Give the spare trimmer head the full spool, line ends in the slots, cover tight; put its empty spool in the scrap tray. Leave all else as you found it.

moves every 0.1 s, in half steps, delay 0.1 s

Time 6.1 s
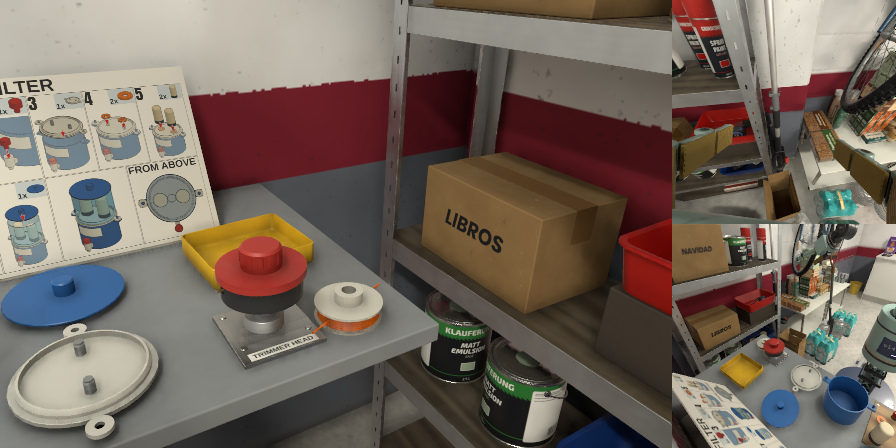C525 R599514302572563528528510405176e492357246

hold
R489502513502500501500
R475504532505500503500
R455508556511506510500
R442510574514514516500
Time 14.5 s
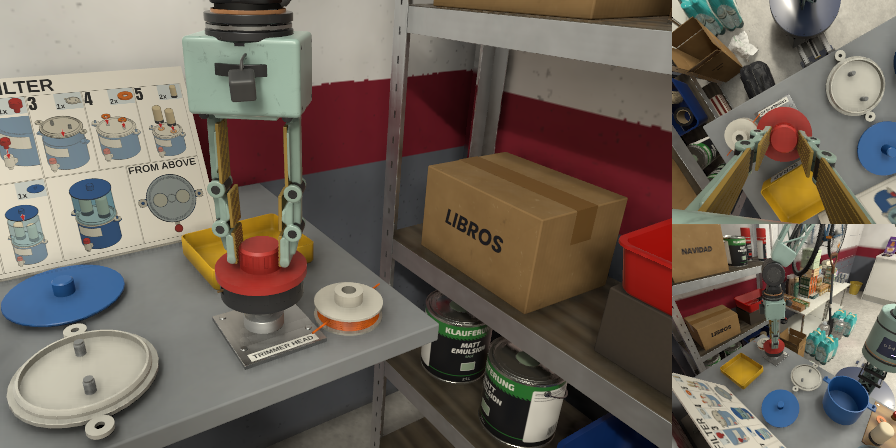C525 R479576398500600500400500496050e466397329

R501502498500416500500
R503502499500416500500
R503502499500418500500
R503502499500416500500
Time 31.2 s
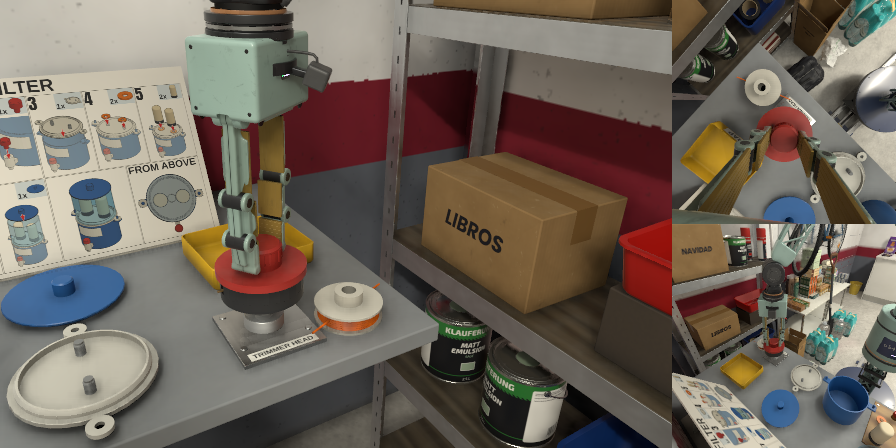C525 R479576398499600500476500403051e466397329

R504502500499416497500
R504502500501416498500
R504502500500416500500
R504502500500416500500
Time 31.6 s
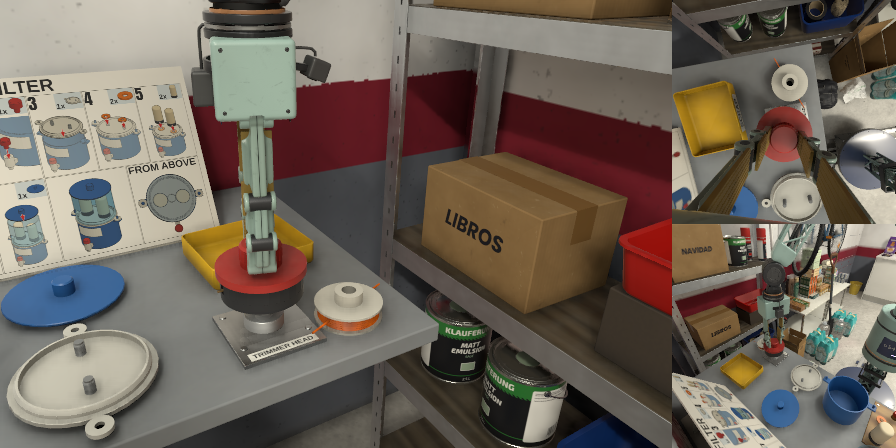C525 R479576398499600500537500407051e467397329

R504502500501416498500
R504502500501434498510
R504502502501468498509
hold
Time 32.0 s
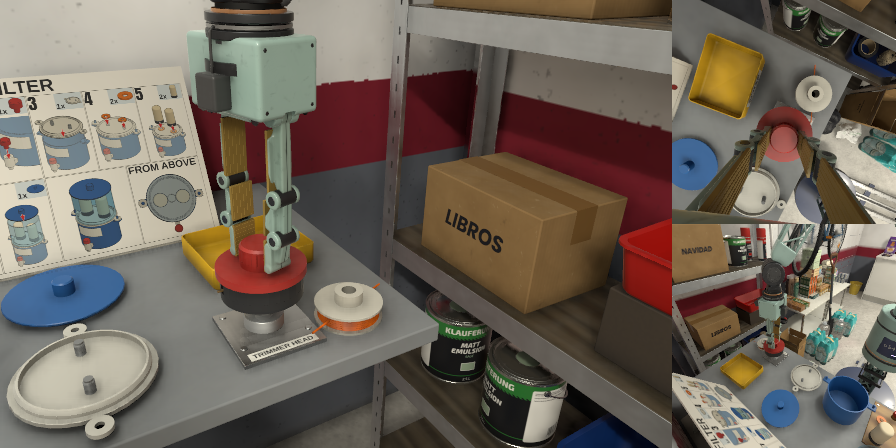C525 R479576398500600500578500438052e467397329

hold
hold
hold
hold
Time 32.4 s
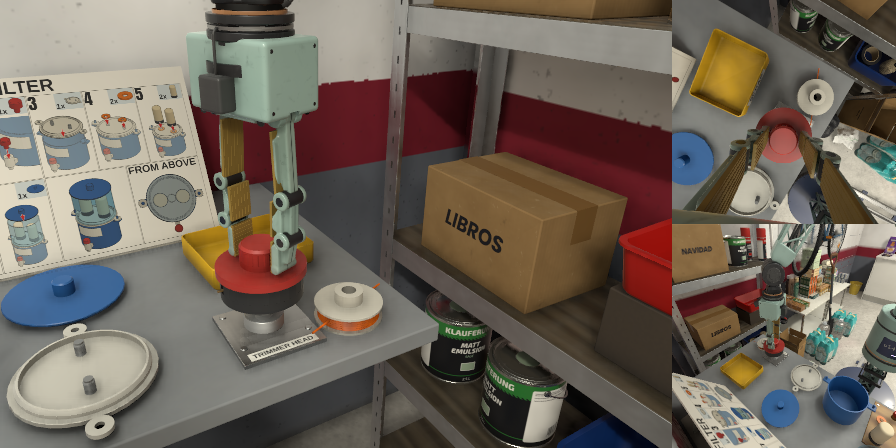C525 R480576398500600500578500438060e466397329

hold
R500500500500534500500
R500500500500568500500
R500500500500582500500
R500500500500582500500
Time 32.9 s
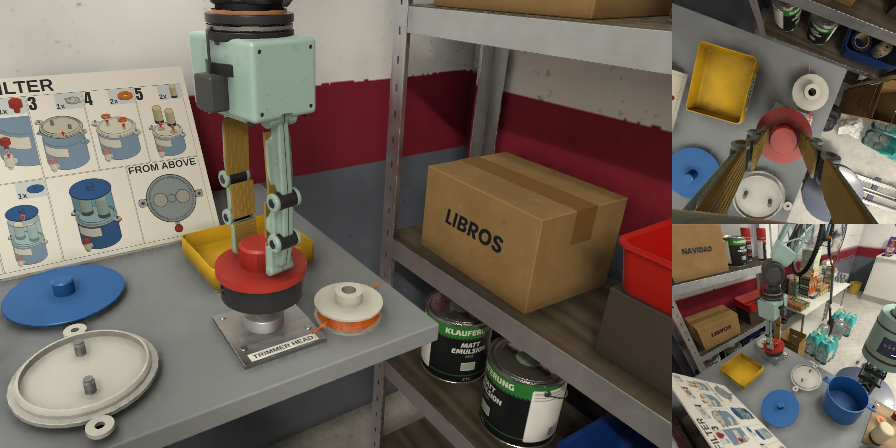C525 R480576398500600500556500417060e466397329

R500500500500584500500
R500500500500584500500
R500500500500584500500
R500500500500582500500
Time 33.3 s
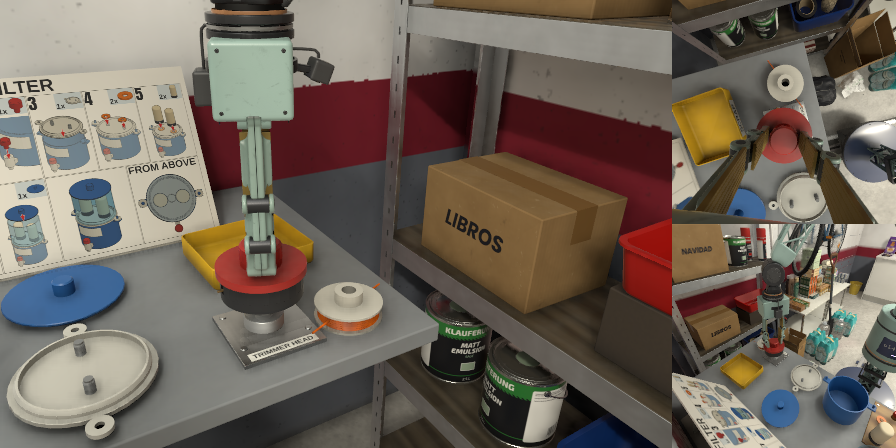C525 R480576398500600500498500400060e466397329

R500500500500582500500
R500500500500584500500
R500500500500584500500
R500500500500584500500
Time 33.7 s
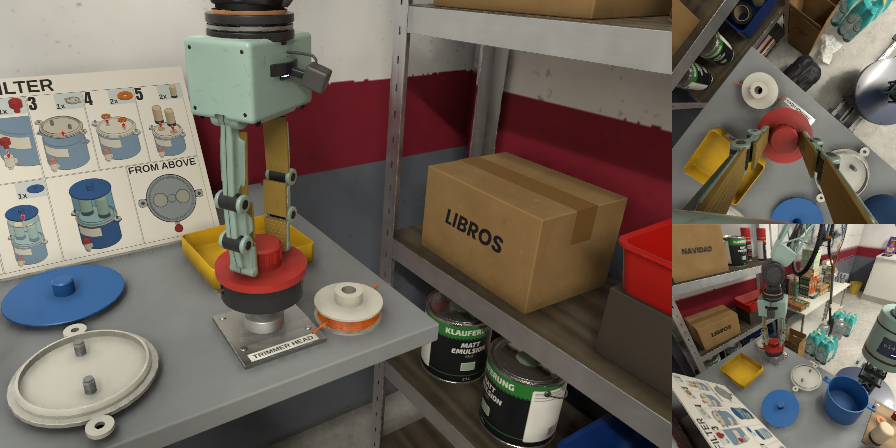C525 R480576398500600500441500419060e466397329

R500500500500582500500
R500500500500582500500
R500500500500584500500
R500500500500584500500
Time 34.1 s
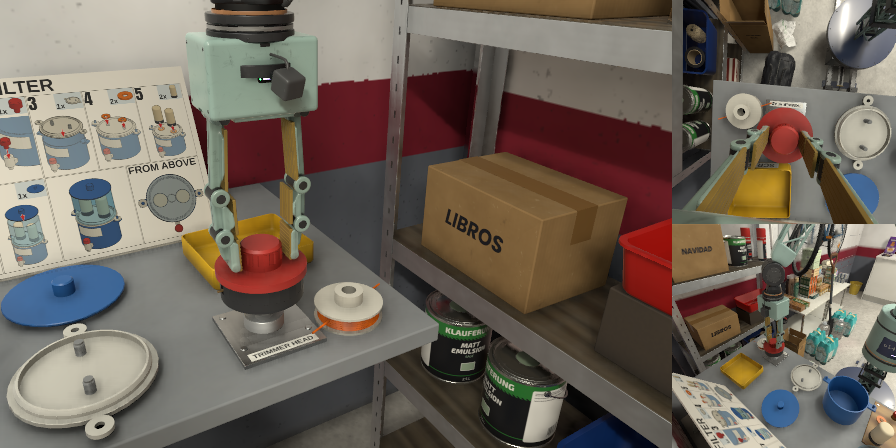C525 R480576398500600500405500468060e466397329

R500500500500582500500
R500500500500582500500
R500500500500584500500
R500500500500584500500
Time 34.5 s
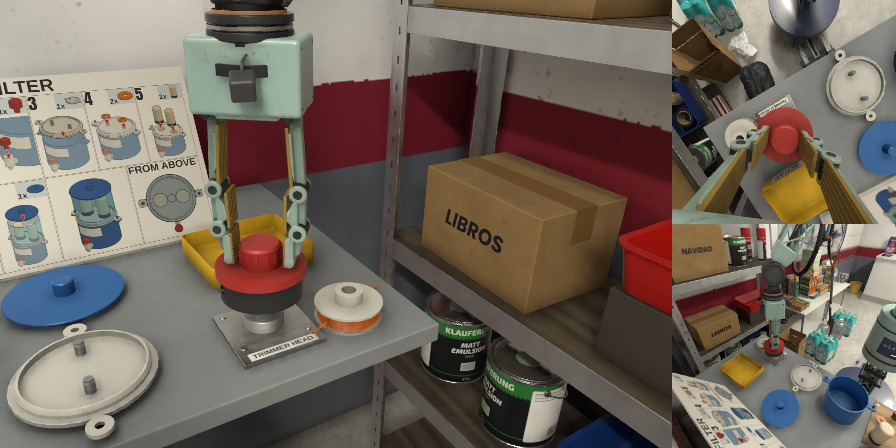C525 R480576398500600500404500528060e466397329

R500500500500582500500
R500500500500582500500
R500500500500584500500
R500500500500584500500
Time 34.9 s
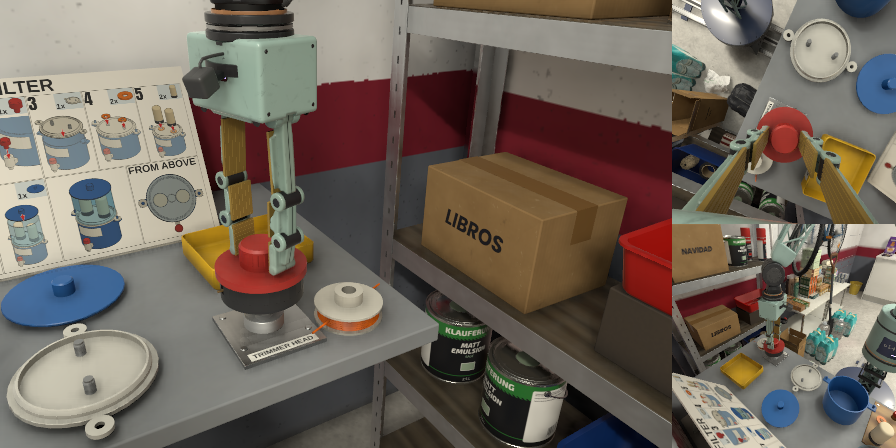C525 R480576398500600500437500578060e466397329

R500500500500584500500
R500500500500584500500
R500500500500582500500
R500500500500582500500
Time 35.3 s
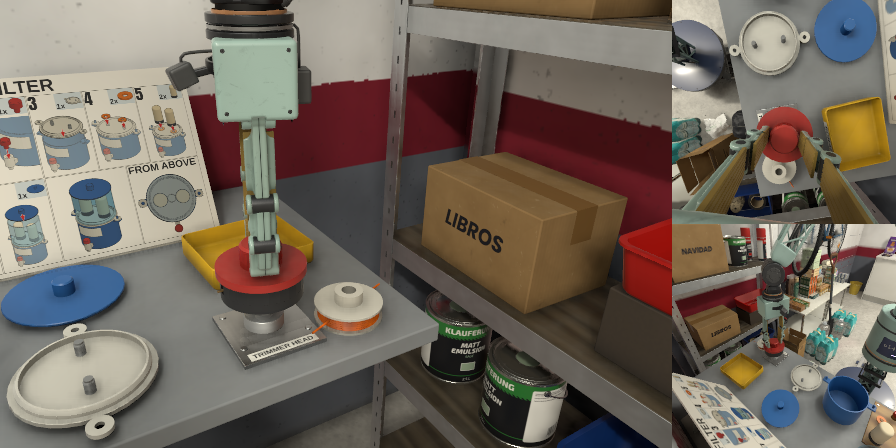C525 R480576398500600500493500600060e466397329

R500500500500584500500
R500500500500584500500
R500500500500582500500
R500500500500576500500
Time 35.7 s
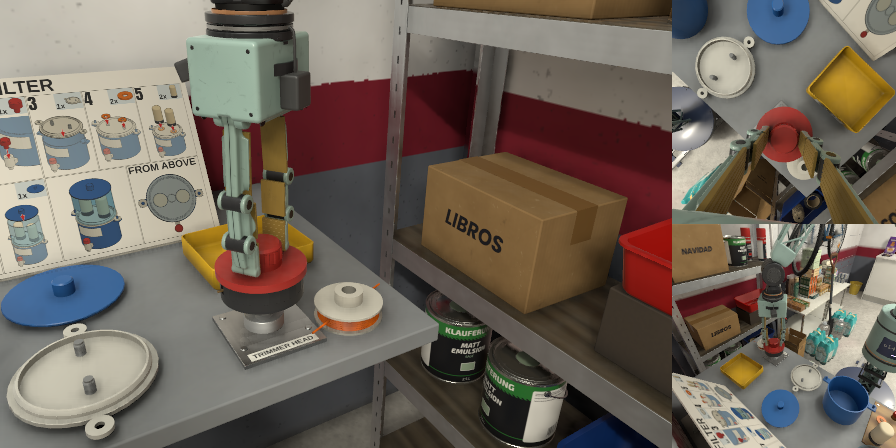C525 R480576398500600500552500586060e466397329

R500500500500550500500
hold
hold
R500500500500498500479
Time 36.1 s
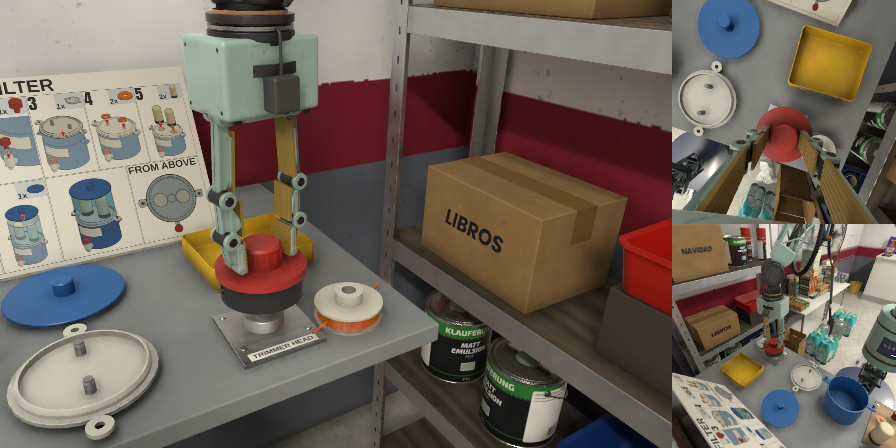C525 R480577398500600500575500567060e467397329

hold
hold
hold
hold
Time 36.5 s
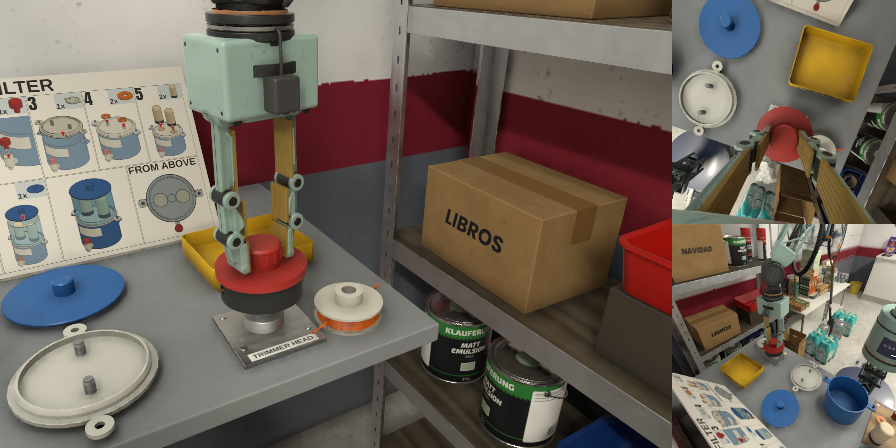C525 R480577398500600499574500567051e467397329

R500494500
R500492500500496500500
R500490500502466501500
R500490500502434501500
R500490500500418500500
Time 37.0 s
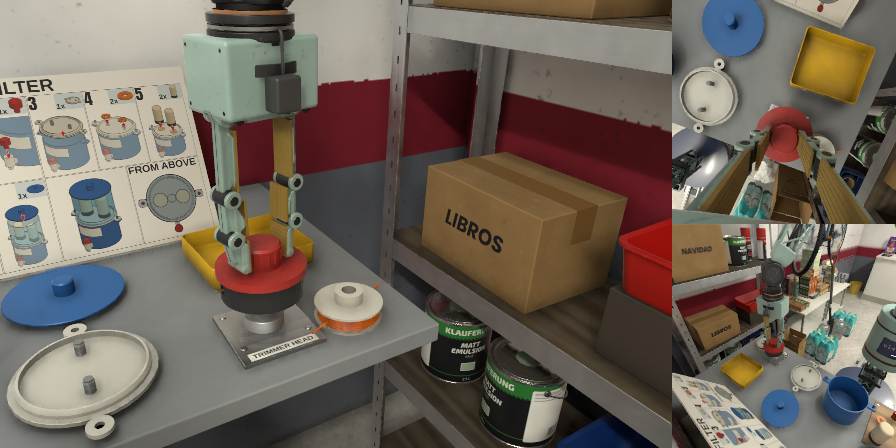C525 R480576398500600500568500574051e467397329

R500490500501416498500
R500490500501416498500
R500490500500416500500
R500490500500416500500
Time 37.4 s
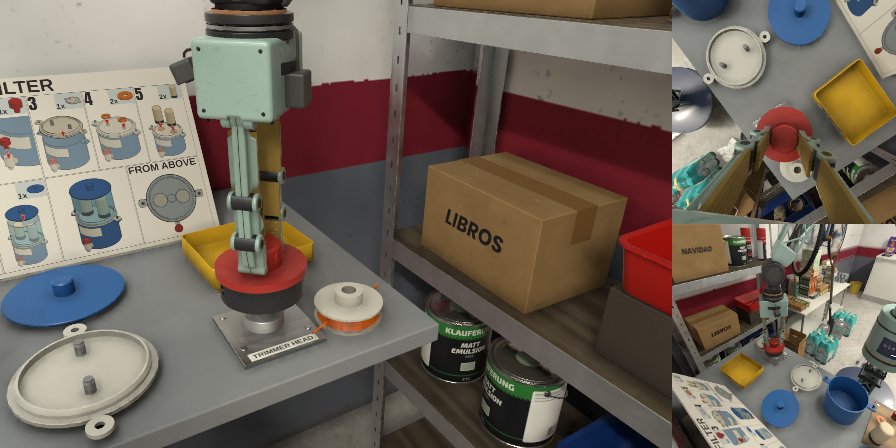C525 R480576398500600500506500600051e466397329

R498490499500418500500
R498490499500418500500
R499490497500416500500
R501492498500416500500
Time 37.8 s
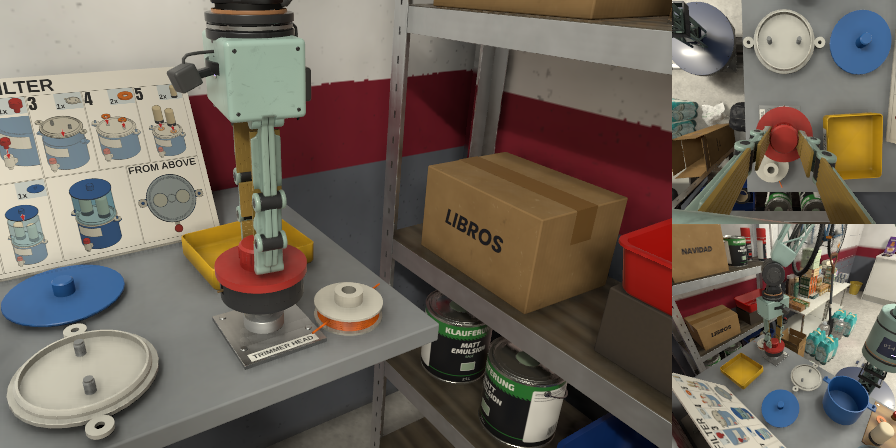C525 R480576398500600500448500585051e466397329

R499492497500416500500
R499492497500416500500
R499492497500416500500
R501492498497416501500
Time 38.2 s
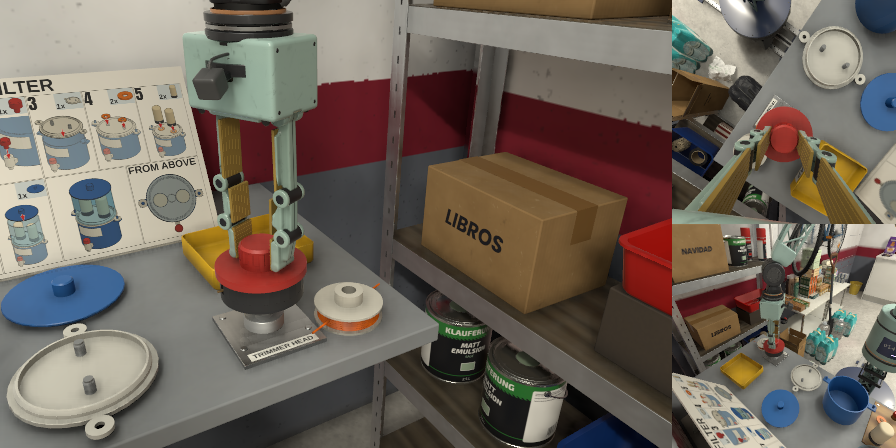C525 R480576398500600501408500539051e466397329

R502492496498416499500
R502492496500416500500
R502492496502416501500
R502492496498416499500
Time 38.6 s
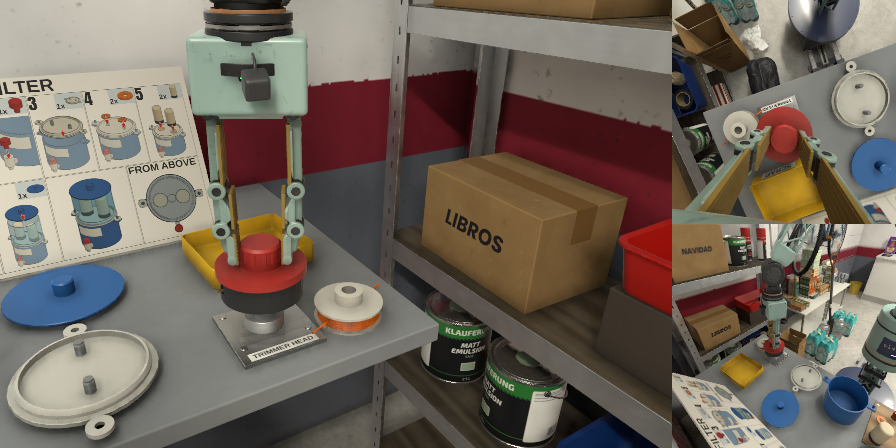C525 R479576398500600501402500479051e467396328

R502492496496416498500
R502492496498416499500
R504492497500416500500
R504492497500416500500
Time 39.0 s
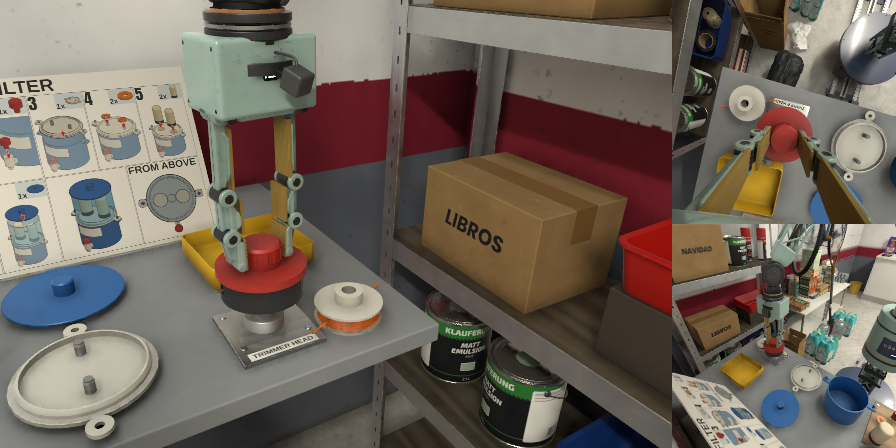C525 R479576398500600500432500427051e467397329

R504492497499416497500
R504492497499416497500
R503492499499416497500
R503492499500416500500
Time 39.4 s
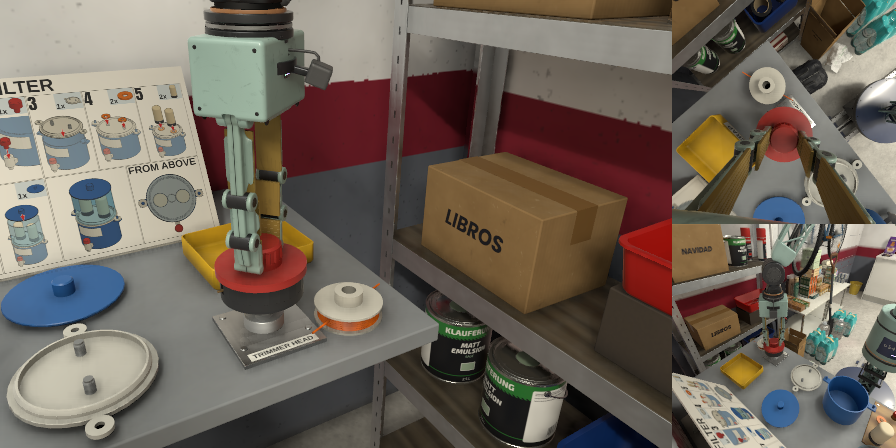C525 R479576398500600500487500401051e466397329

R504492500500416500500
R504492500501416498500
R504494500502416496500
R504494500501416498500
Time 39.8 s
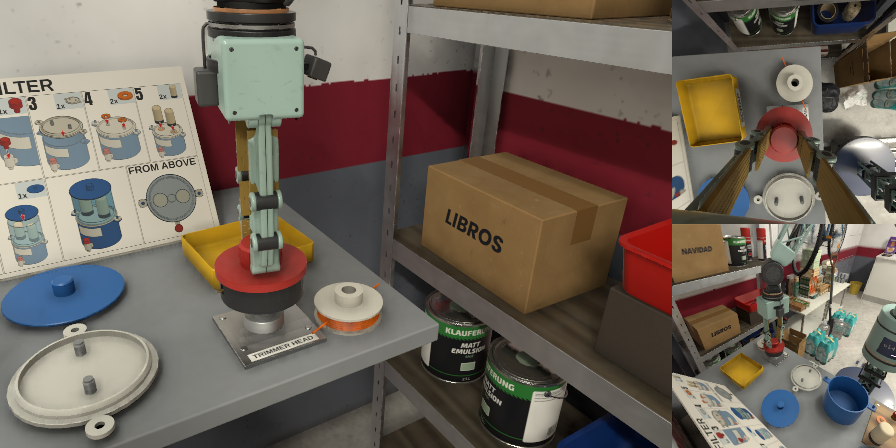C525 R479576398499600500546500411051e466396328

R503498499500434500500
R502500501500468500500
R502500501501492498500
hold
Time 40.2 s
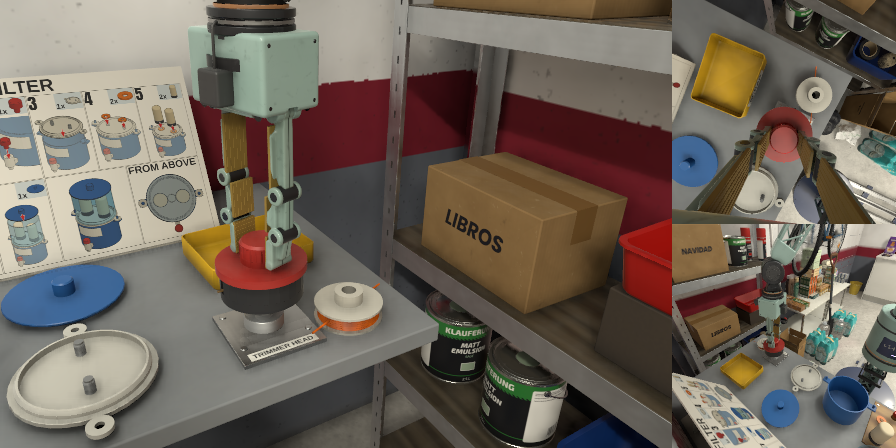C525 R479575398499600500576501435051e466396328

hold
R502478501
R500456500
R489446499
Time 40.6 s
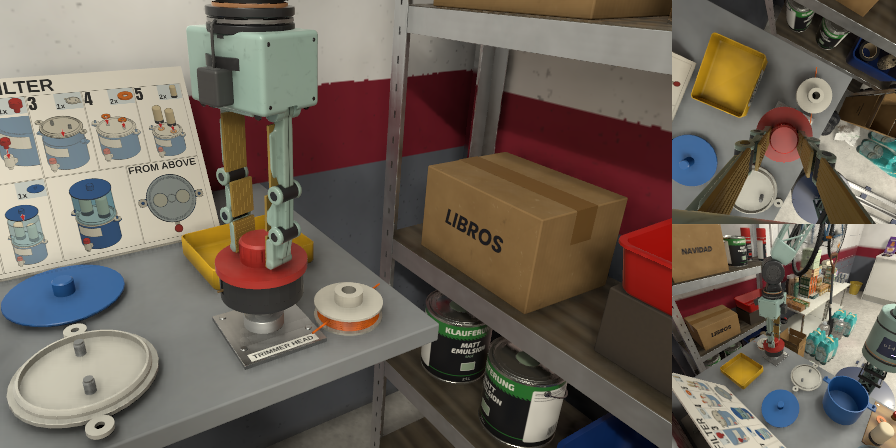C525 R480572398500600500576500435051e466394326

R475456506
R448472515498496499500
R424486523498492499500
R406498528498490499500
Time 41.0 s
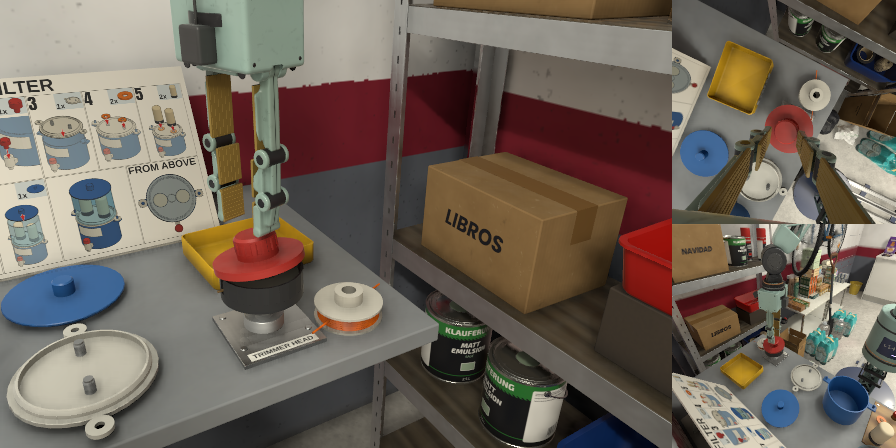C525 R472564400500600500577500436040e459390323

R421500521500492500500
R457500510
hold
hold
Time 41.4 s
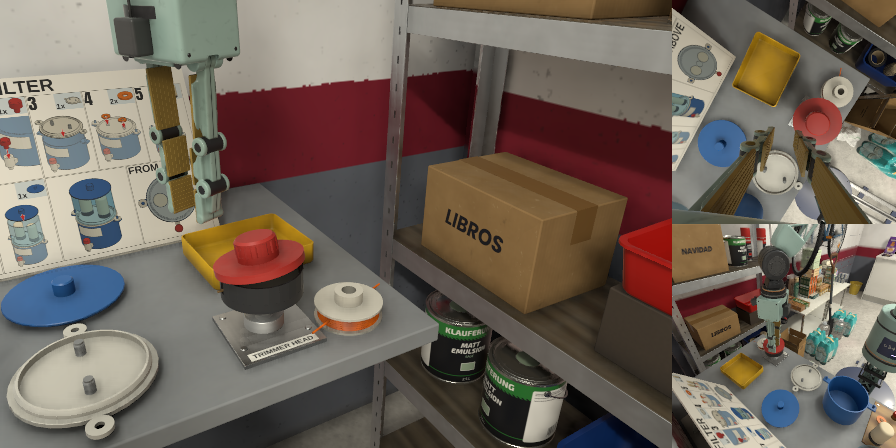C525 R459564403502600500580499440039e452391325

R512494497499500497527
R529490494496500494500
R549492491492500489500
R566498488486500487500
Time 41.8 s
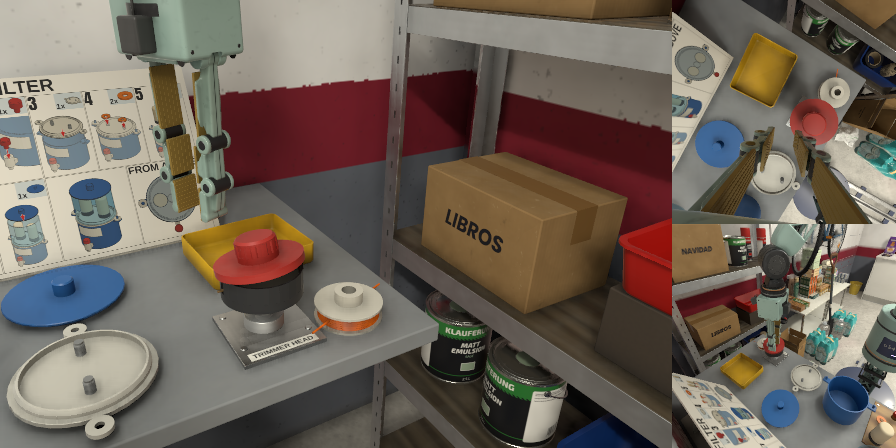C525 R463562403504600499580496440043e454391325

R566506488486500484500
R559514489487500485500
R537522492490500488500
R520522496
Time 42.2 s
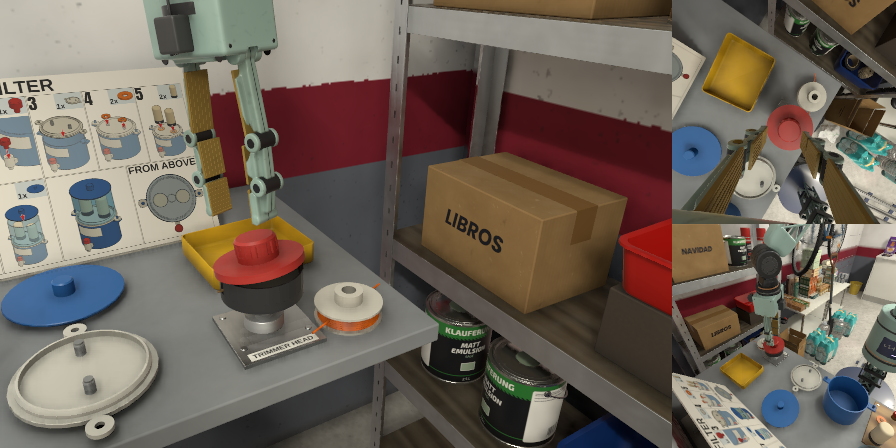C525 R476564400512599490579484441066e457395329

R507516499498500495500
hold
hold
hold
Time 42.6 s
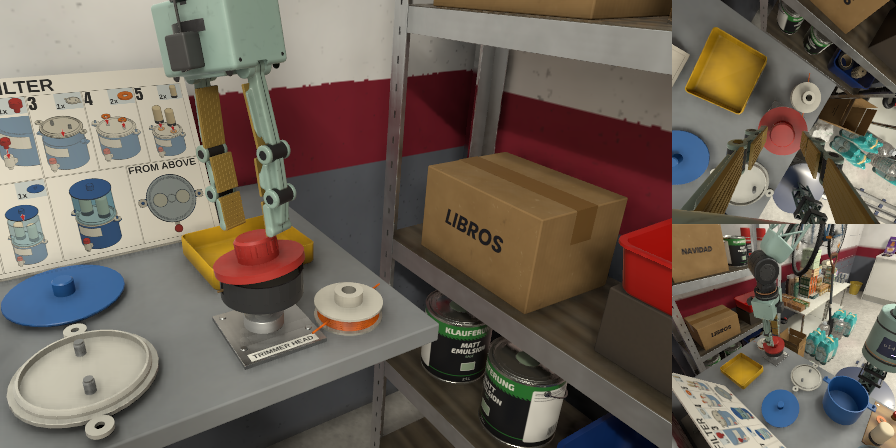C525 R477567400515598488578481441066e456397330

R503512499501500503500
R504524497
R506530496501500503500
R504524497501500503500
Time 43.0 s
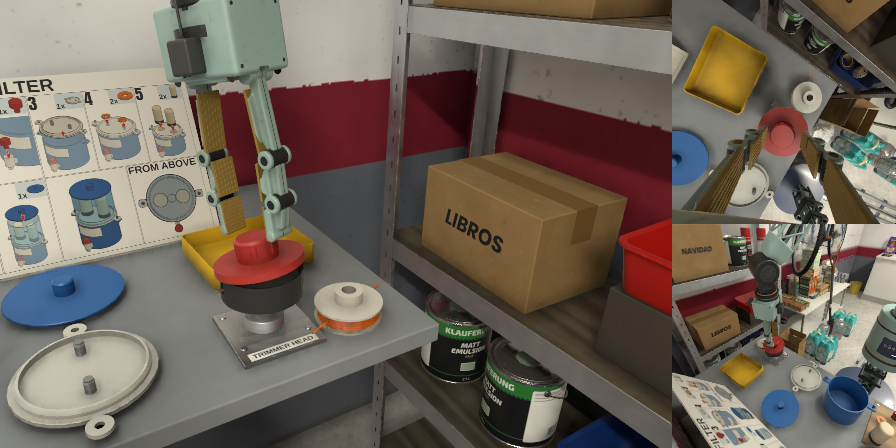C525 R478570400514598488579482441066e458399332

R504522497
R504520497
R501512498
hold
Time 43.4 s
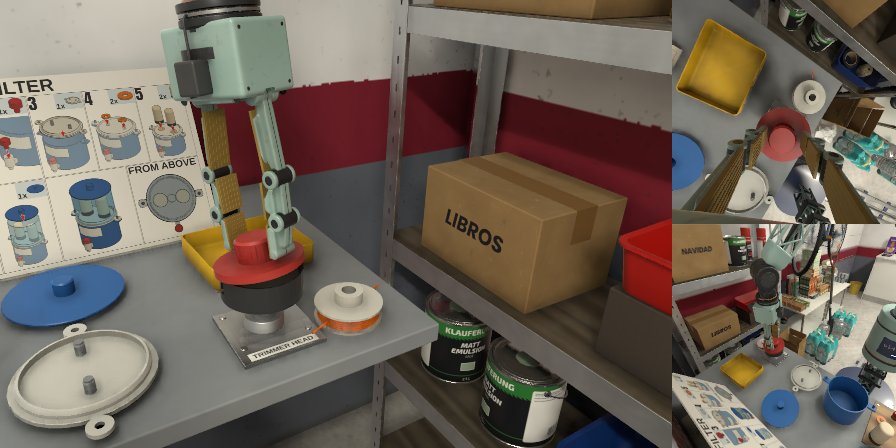C525 R478574399513599489579483441066e459401333

hold
R500500500500500500473
hold
hold
hold
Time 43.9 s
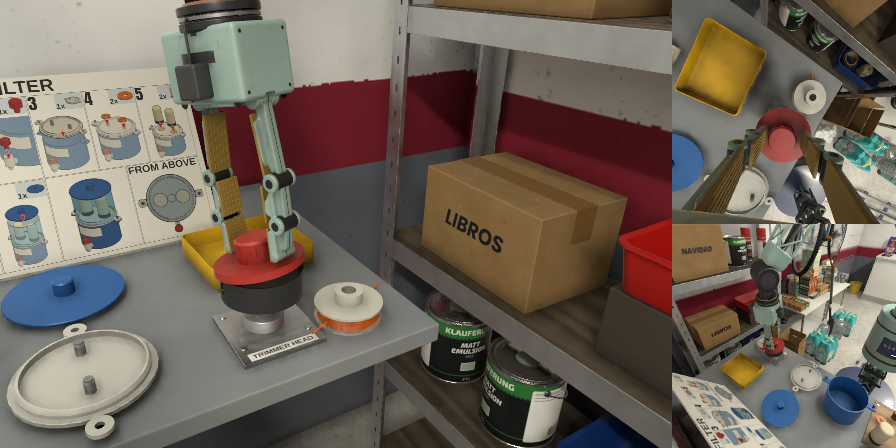C525 R478575399513599489579483441056e459401333

hold
hold
hold
hold
R500478500
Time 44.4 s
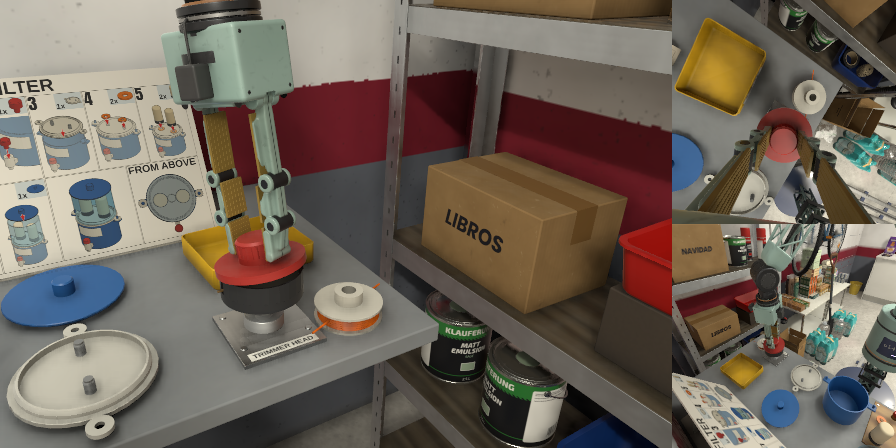C525 R478575399513599489579483441051e459401333

R498456499
R488444501
R477452506502500501500
R452468512501496503500
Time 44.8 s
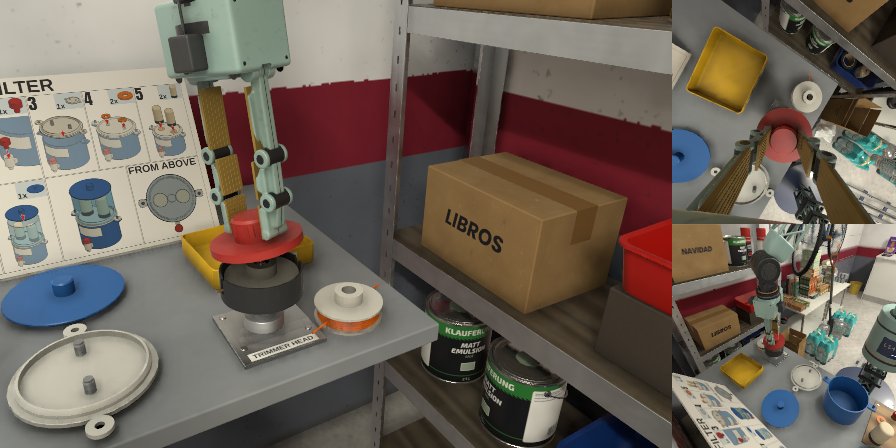C525 R476565400512599490579484441051e457395328

R427484518502494505500
R408498524504492506500
R405502527505490507500
R413508524506490510500
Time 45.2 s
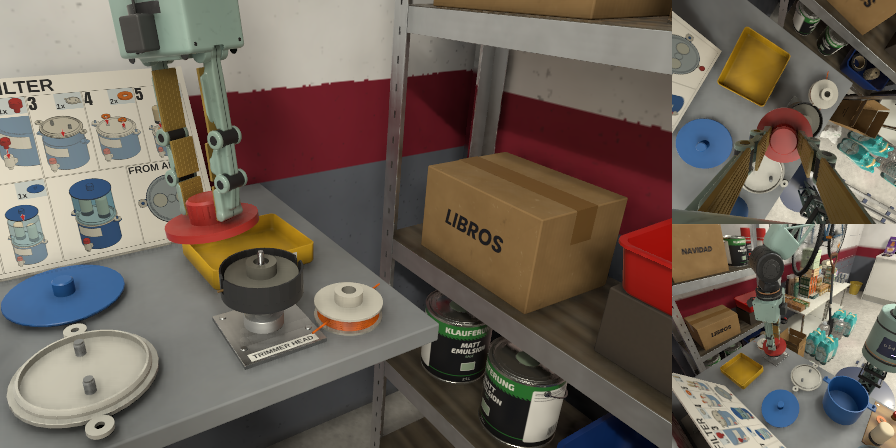C525 R459563404510599492583487445051e448394328

R424518519506490510500
R446544514506490510500
R464568509506490510500
R484590505506490510500
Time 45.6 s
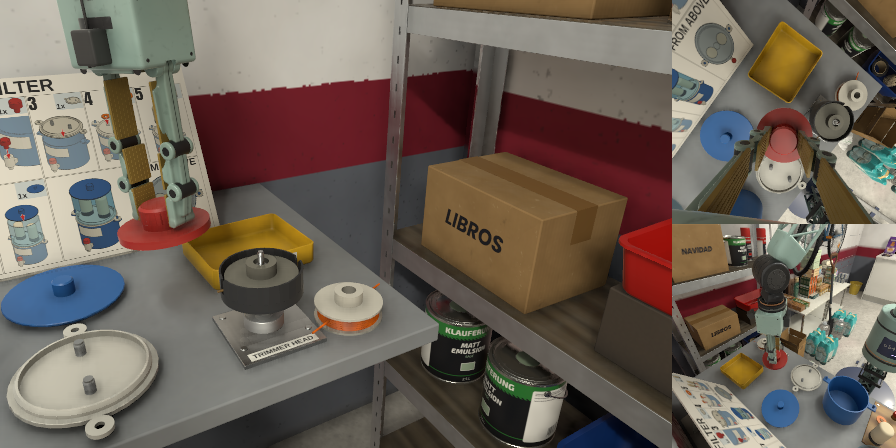C525 R446571407506600496587493451051e442398332

R495594502506492510500
R502590501505494507500
R504578500505496504500
R503556499
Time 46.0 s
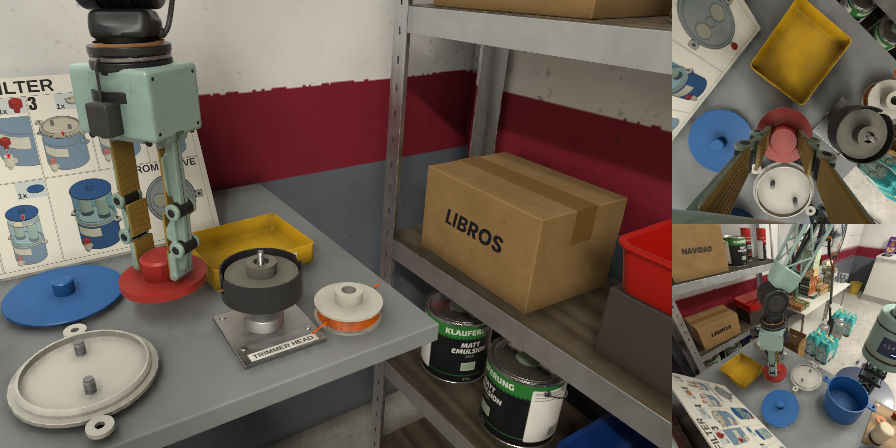C525 R446590407501600499589498455051e444408341

R501540498
R501528498
R501524498
R500514500
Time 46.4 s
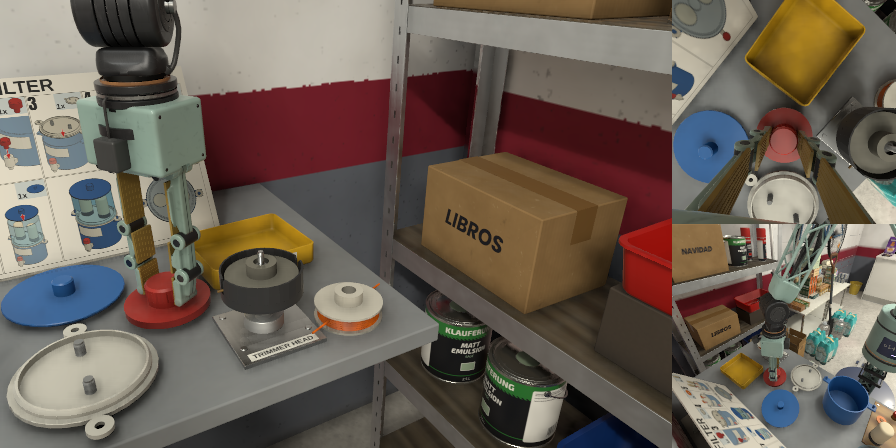C525 R446597407501600500589499455051e445413344

hold
hold
R501502498500500500511
hold
hold
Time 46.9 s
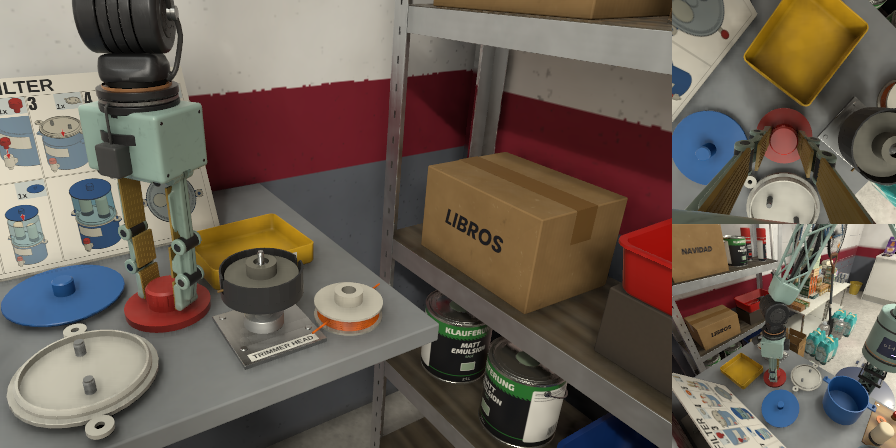C525 R446597407501600500590500455056e445413344

hold
hold
hold
R499472502
R500444500501502498500
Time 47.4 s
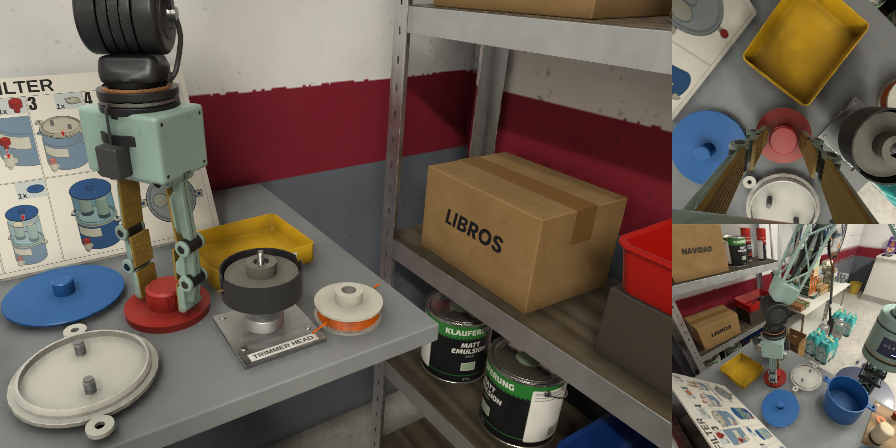C525 R446597407501600500589499455062e445412343

R503412499507504495500
R508406497512506488500
R517408493517510484500
R525424490520512481500
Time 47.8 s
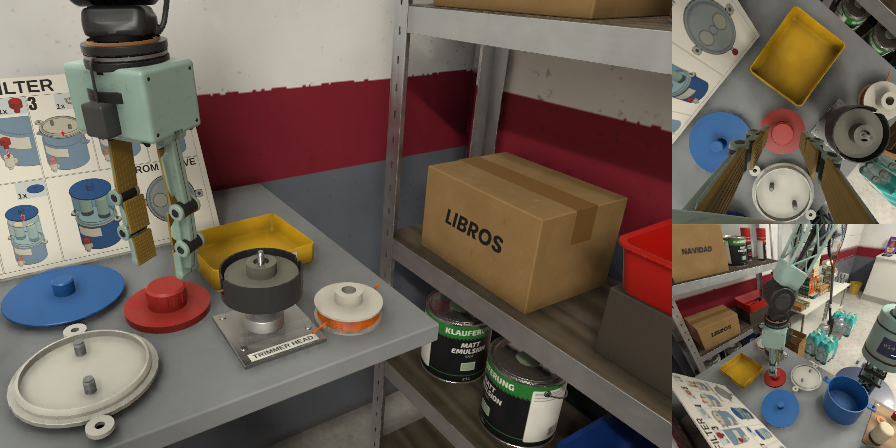C525 R447579407506600507588498452062e442397331

R533444487520512481500
R537458484520510483494
R538474485516508486500
R538484485514506489500
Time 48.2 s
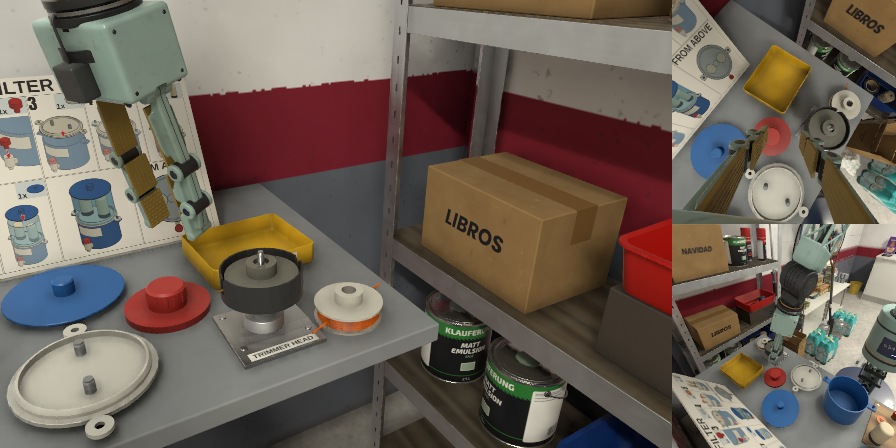C525 R454568404518596521583496445062e441387321

R536494486512506488500
R531496486512506490500
R528498489512506490500
R530500488511506492500
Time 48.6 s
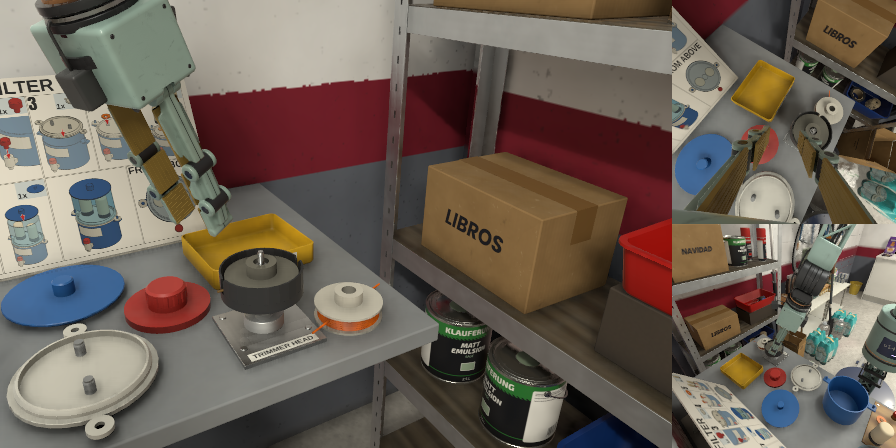C525 R461566401525593529581497441056e442385319

R531502486511506492500
R533502487512506490500
R533502487512506490500
R536506486513506491500
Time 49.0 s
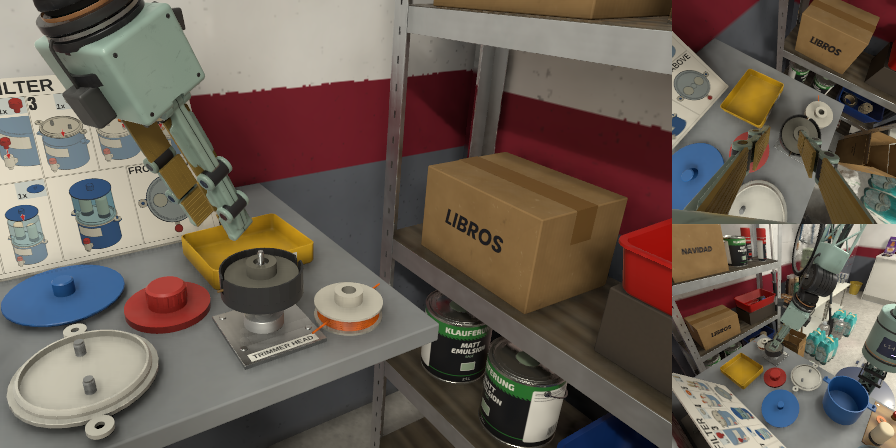C525 R468567398531589535579497438056e443385318

R544518488513506491500
R550532489513506491500
R539542497510504494500
R523542502
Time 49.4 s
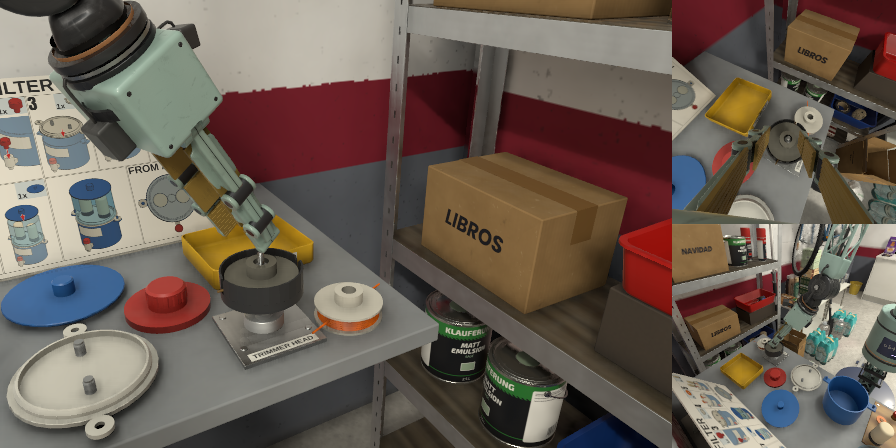C525 R477571396537583542576499435056e446390324

R513538506
R508530506
R505516504
R501506503
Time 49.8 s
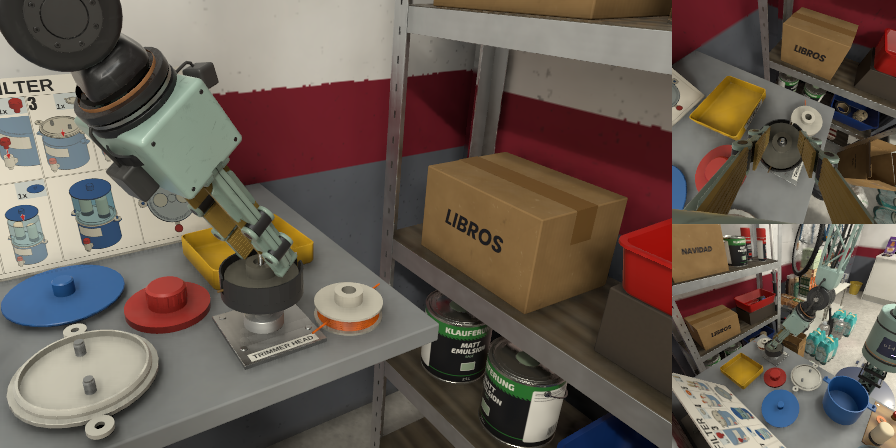C525 R479578397537583542576499435056e447395329

hold
R498500499500500500469
hold
hold
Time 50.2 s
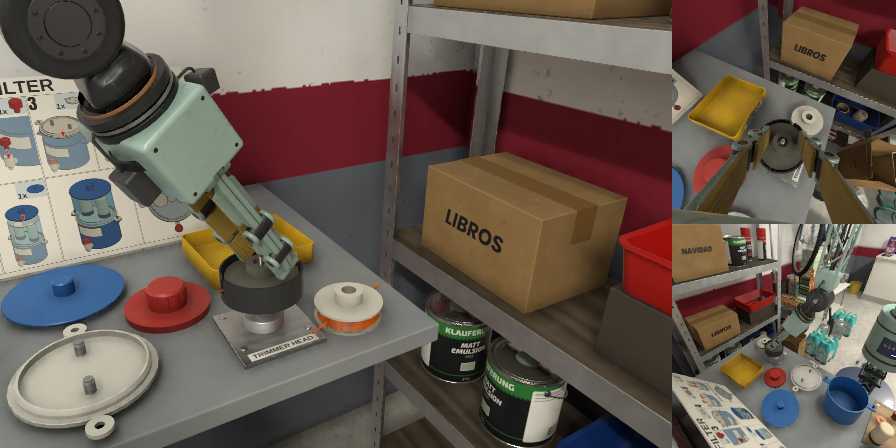C525 R479579397538582542576499435056e447395329

hold
hold
hold
hold
